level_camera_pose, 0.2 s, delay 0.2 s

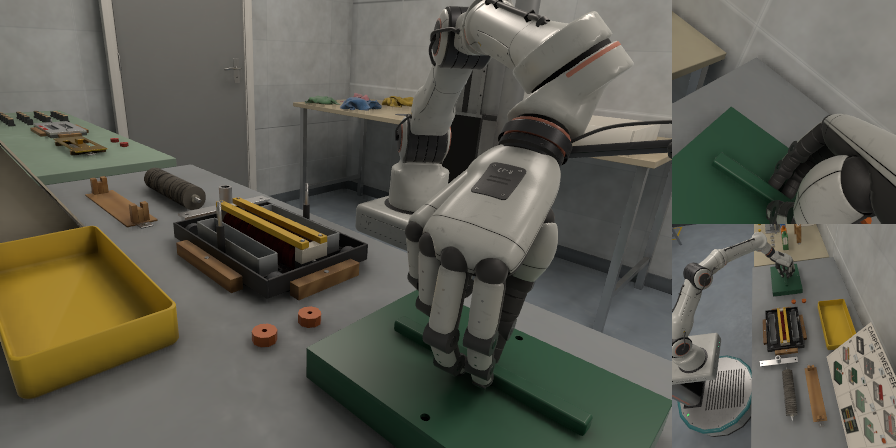R 148 265 361, 0 100 0, -72 0 -69, 12, tips 21 50 177, 33 83 178, 8 83 178, -14 57 87, -30 57 78. Camera 1145, 1 35 93, 100 -4 0
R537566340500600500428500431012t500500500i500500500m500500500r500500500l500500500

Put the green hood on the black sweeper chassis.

R537554340500600500428500431000t503531488i498486494m499483493r500501495l500501496
